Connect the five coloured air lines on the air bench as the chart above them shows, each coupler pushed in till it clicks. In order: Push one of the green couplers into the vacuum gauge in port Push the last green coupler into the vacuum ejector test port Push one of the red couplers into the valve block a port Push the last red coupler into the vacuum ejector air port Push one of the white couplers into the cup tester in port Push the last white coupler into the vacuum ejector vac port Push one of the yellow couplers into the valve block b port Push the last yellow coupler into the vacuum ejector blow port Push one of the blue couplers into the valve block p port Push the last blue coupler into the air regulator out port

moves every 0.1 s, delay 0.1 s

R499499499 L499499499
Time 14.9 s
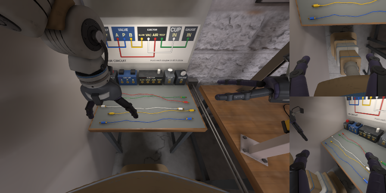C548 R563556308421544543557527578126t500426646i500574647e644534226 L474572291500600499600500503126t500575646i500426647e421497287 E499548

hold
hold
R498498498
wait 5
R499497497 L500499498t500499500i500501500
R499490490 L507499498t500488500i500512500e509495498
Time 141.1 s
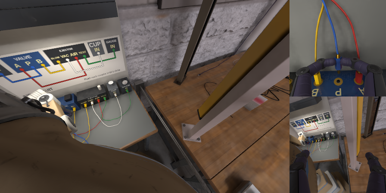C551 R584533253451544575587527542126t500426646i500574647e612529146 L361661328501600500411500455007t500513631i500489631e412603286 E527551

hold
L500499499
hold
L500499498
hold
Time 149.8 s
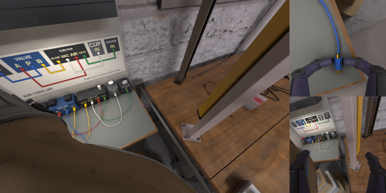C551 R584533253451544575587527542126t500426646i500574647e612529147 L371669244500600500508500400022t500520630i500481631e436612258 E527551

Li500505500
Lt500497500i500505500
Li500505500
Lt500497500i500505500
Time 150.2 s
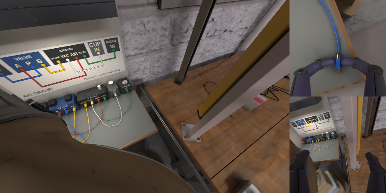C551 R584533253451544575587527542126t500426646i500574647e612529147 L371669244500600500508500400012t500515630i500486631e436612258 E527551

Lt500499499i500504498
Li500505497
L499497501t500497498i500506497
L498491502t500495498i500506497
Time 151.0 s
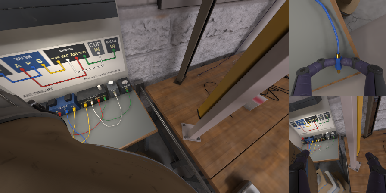C551 R584533253451544575587527542126t500426646i500574647e612529147 L370662246497600496502496400008t500514630i500489631e436612254 E527551

L487478524490515506500e491493472
L485482526490516506500t500492496i500512494
L485485527490515505500
L484486528490515505500t500491495i500513493
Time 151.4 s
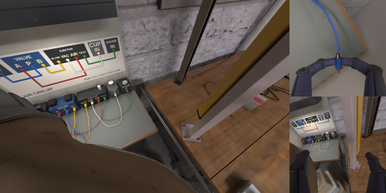C551 R584534253451544575587527542126t500426646i500574647e612529147 L364654256487598483482481403008t500514630i500489631e433609243 E527551

L483488529490516506500t500491494i500514492
L482490530490516506500
L482493530490515506500t500490493i500515490
L481495531489515507500
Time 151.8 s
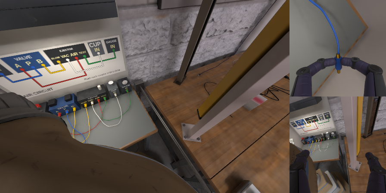C551 R584534253451544575587527542126t500426646i500574647e612529147 L357650267474593472464464414008t500513630i500489631e421605238 E527551

L480497533490515507500t500489493i500517490
L479499534492515505500
L478502537495516502500t500488492i500518488
L475506541498518497500
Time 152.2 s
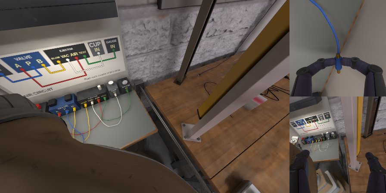C551 R584533253451544575587527542126t500426646i500574647e612529147 L348649281460585466451449429008t500513630i500489631e407600241 E527551

L473510543501518493500t500487491i500520487
L473514543502518491500
L474516542502517491500t500486491i500521486
L477516539501515492500
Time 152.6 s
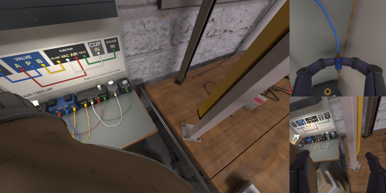C551 R584533253451544575587527542126t500426646i500574647e612529146 L337654298462589476430455445008t500513630i500489631e403602258 E527551

L481514534500513494500t500485490i500522485
L486511527500510496500t500485489i500523484
L492507516500506498500
Lt500484488i500524482
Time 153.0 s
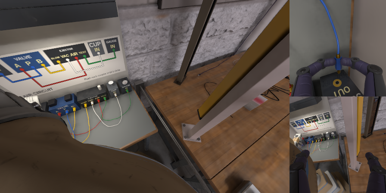C551 R584533253451544575587527542126t500426646i500574647e613529146 L330660311466592481418461457007t500513630i500489631e398598273 E527551

L500499501
hold
Lt500483487i500526481
hold
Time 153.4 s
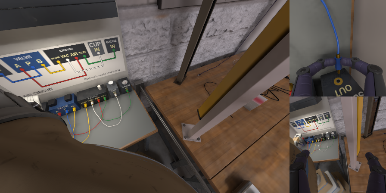C551 R584533253451544575587527542126t500426646i500574647e613529146 L329661312465592482418461458007t500513630i500489631e397597275 E527551

hold
L501499499
hold
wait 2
L499498505
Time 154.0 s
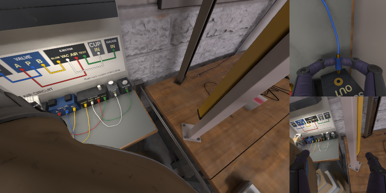C551 R584533253451544575587527542126t500426646i500574647e613529146 L329661312465592482418461458007t500513630i500489631e397597275 E527551

L497497511
L496497513
L496498511
L496498509
